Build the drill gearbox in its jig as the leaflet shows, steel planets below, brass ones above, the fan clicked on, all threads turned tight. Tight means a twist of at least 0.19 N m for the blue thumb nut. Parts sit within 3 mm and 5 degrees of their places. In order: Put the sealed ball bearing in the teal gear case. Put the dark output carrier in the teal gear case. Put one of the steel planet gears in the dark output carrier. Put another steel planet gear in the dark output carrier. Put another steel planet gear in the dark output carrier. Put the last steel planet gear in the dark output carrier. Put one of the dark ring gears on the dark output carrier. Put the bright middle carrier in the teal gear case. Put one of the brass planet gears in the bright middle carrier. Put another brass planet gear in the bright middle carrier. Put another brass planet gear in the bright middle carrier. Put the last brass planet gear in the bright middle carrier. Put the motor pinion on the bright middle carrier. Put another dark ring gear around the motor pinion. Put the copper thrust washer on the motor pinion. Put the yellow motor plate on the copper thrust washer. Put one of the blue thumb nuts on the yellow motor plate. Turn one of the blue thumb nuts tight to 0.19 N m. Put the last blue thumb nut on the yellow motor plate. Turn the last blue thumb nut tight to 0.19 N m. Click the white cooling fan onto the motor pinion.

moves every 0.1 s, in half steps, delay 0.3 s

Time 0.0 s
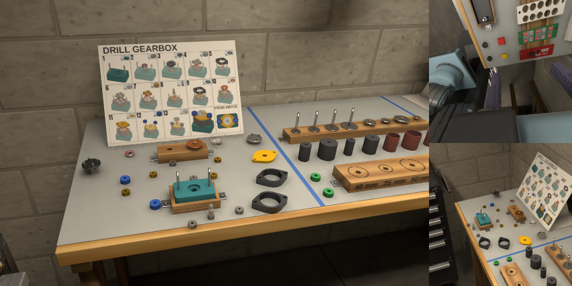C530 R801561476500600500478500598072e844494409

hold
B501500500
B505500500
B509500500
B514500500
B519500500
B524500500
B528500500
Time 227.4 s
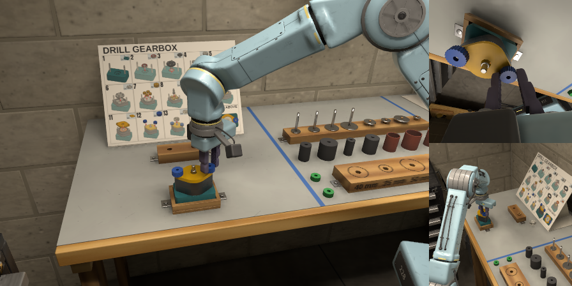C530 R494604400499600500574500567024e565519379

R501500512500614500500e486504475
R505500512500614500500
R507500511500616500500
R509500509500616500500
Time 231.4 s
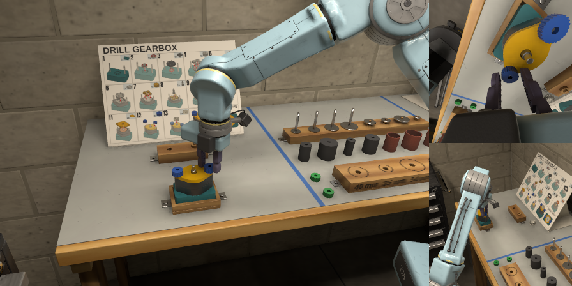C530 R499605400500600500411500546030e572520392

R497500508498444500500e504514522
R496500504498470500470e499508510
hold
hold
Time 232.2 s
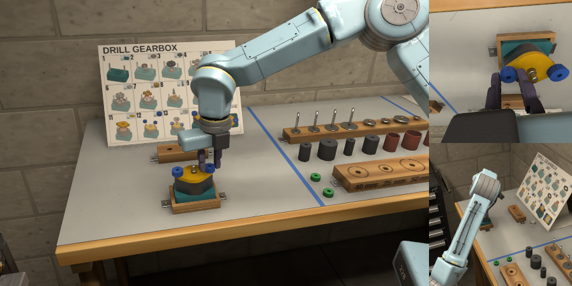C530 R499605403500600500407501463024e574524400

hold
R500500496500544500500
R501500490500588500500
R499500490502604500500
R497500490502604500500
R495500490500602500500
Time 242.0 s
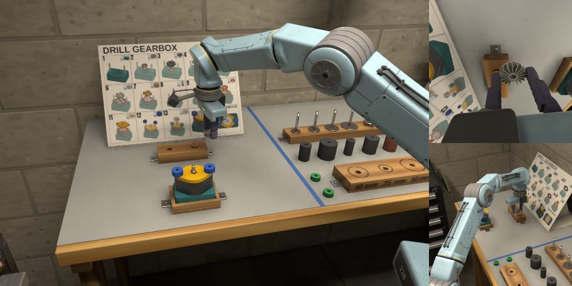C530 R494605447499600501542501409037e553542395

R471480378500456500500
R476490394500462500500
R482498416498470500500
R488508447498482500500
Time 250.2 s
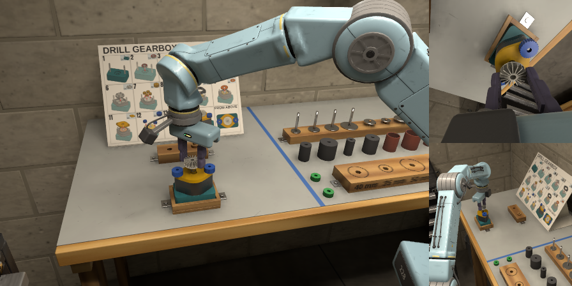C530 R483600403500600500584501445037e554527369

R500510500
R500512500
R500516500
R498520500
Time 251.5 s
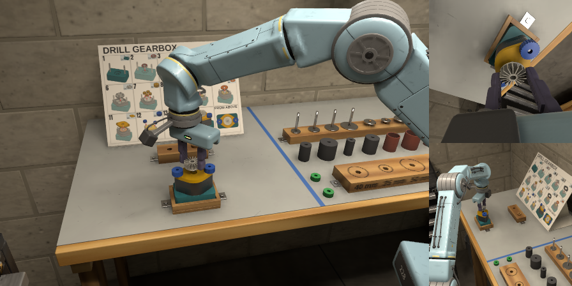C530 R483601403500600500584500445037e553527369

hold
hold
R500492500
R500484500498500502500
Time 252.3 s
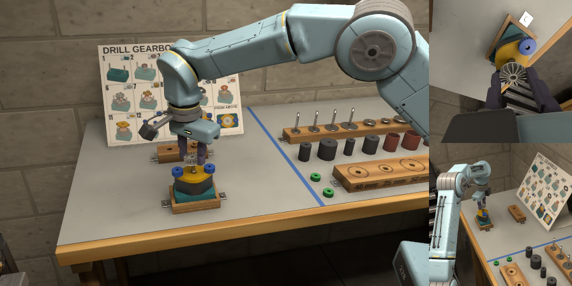C530 R483597403499600499584501445037e554526369

hold
hold
hold
hold
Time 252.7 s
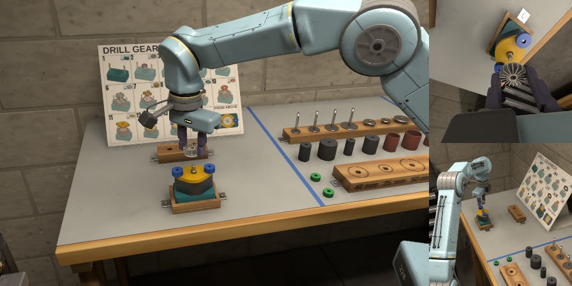C530 R483592403497600497584501446037e556524370

hold
R500506500
R500514500
R500524500
R500532500
R500528500
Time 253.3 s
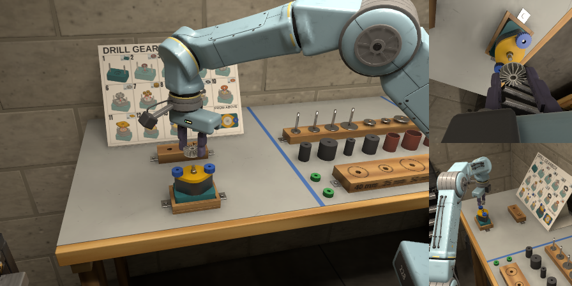C530 R483593403498600497584500446037e556524370

R500518500
hold
R500502500
hold
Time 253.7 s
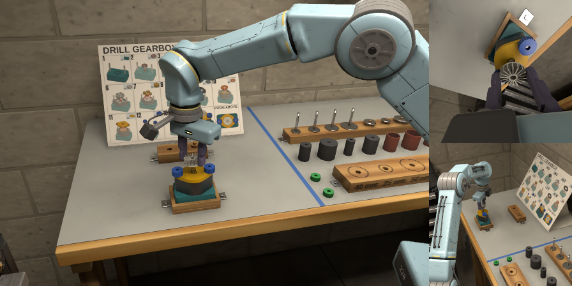C530 R483599403498600497584500446037e555526370

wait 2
R500502500500498502500
R500506500
R500508500
R500510500
R500510500
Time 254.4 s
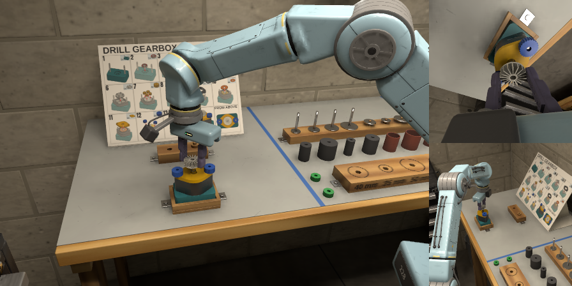C530 R483600403497600497584501446037e555526370

R500512500
R498516498
R498518498
hold
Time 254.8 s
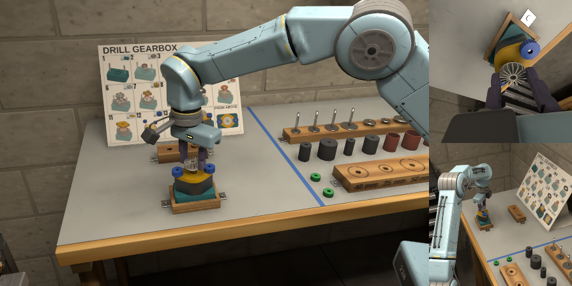C530 R483601403497600497584501447037e554526370

R500500500
hold
hold
R500504500
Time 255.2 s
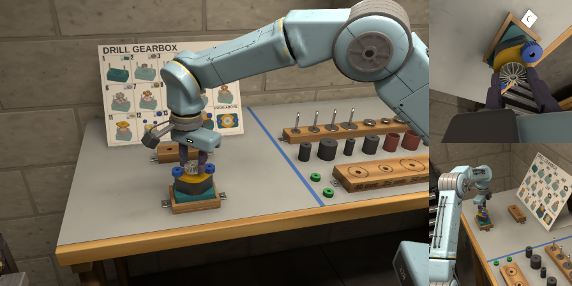C530 R483603402497600497584501447037e554527370

R500508500
R498510500
R498514500
R498518500
R498520500
R498520500
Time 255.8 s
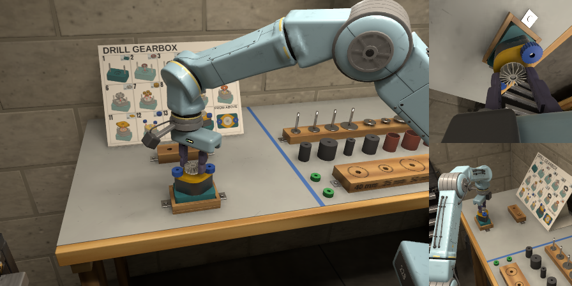C530 R483603403497600497584501447037e554527371

R498520500500500500500
hold
hold
R498510500
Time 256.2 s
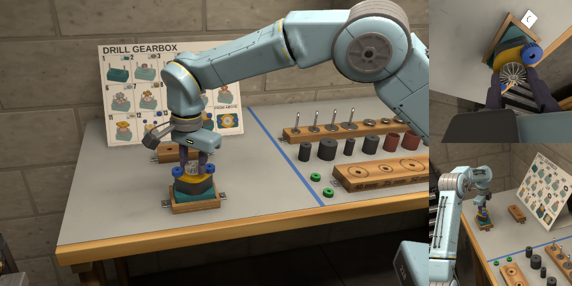C530 R483604403497600496585500447037e554527371

R498504500
R498498500
R498494500
hold
R498496500
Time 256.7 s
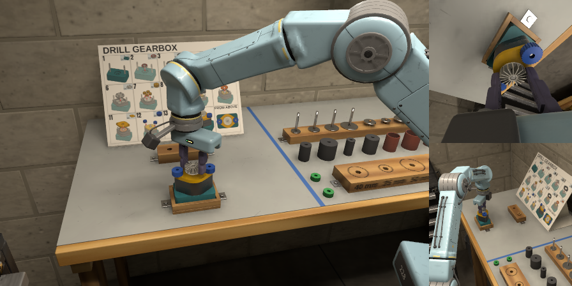C530 R483604402497600496585500447037e554527371

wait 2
R498500500
R498502500500500500510
R498504500500500500506
hold
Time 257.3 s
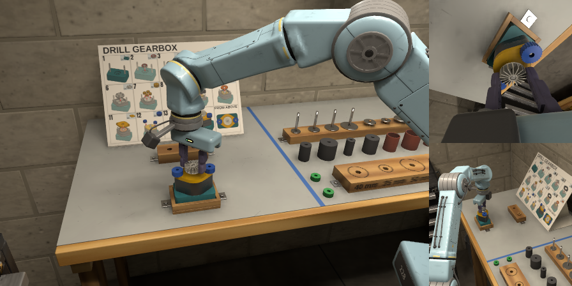C530 R483603403497600497585501447037e554527371

hold
hold
R498498502
R498496502
R500486502
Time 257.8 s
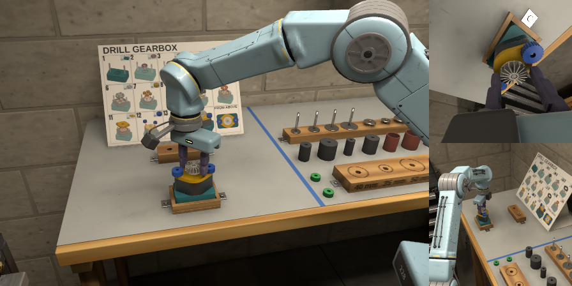C530 R483604402497600497585501447043e554527371

R500472498500500500529
R497448492
R489428485502500498500
R484420475504500498500
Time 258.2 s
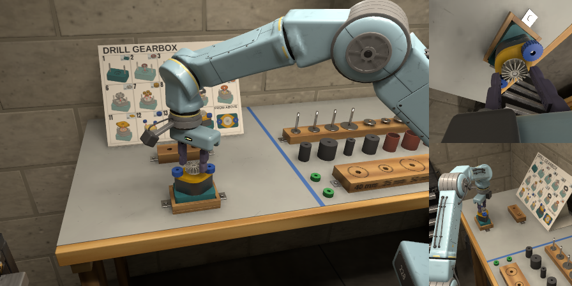C530 R482601403497600497585501447043e554527371

R480426469504500496500
R484444475
R489468483502500498500
R496486494
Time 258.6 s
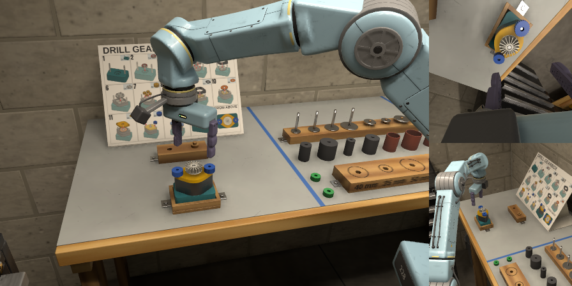C530 R480586398498600499585501447072e555525368

R498496498
hold
hold
hold
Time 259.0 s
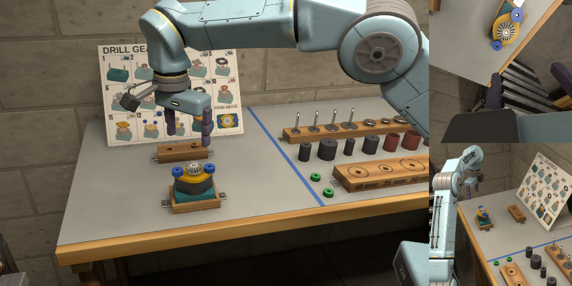C530 R478579395500600500584500447072e554526366

hold
hold
hold
hold
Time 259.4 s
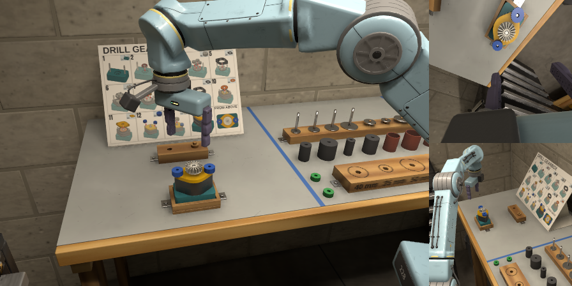C530 R478579396500600500584500446072e554526366

hold
hold
hold
hold
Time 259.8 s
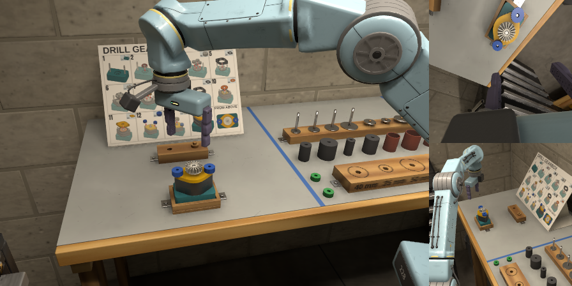C530 R478579396500600500584500446072e554526366

done
